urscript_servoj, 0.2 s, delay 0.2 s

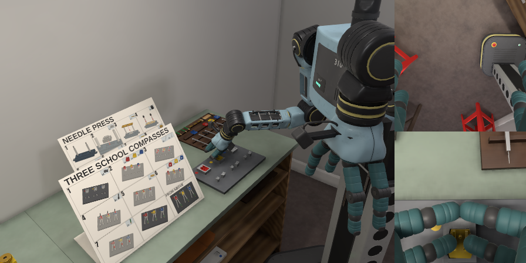R joints -16 0 0 111 -24 -77 144, 399 -318 38, 31 -39 -87, -78 -62 0, 0, tips 19 -7 108, 19 7 108, -19 11 109, -19 -11 110. L joints 20 120 -6 105 -59 97 -80, 352 449 468, 0 0 -100, 0 -100 0, 112, tips 19 66 131, 19 -66 131, -19 -66 131, -19 66 131. Torso joints 793. Base. Camera 622 794 814, -12 -85 -51, -98 17 -5
servoj([-0.2743, -0.0010, -0.0082, 1.9348, -0.4186, -1.3363, 2.5068]) # right
rq_move(255) # right
set_thumb([0.019, -0.007, 0.108]) # right
set_index([0.019, 0.007, 0.108]) # right
set_middle([-0.019, 0.011, 0.109]) # right
set_ring([-0.019, -0.011, 0.110]) # right
servoj([0.3478, 2.0921, -0.1060, 1.8291, -1.0211, 1.6965, -1.3984]) # left
rq_move(0) # left
set_thumb([0.019, 0.066, 0.131]) # left
set_index([0.019, -0.066, 0.131]) # left
set_middle([-0.019, -0.066, 0.131]) # left
set_ring([-0.019, 0.066, 0.131]) # left
set_torso([0.793])
set_base([0.000, 0.000, 0.0000])

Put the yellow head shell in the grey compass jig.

servoj([-0.2603, -0.0014, -0.0057, 1.9187, -0.4175, -1.3351, 2.5036]) # right
set_thumb([0.019, -0.006, 0.108]) # right
set_index([0.019, 0.006, 0.107]) # right
set_middle([-0.019, 0.008, 0.108]) # right
set_ring([-0.019, -0.008, 0.108]) # right
servoj([0.3439, 2.0923, -0.1033, 1.8274, -1.0209, 1.6962, -1.3987]) # left
set_base([0.000, 0.000, 0.0003])
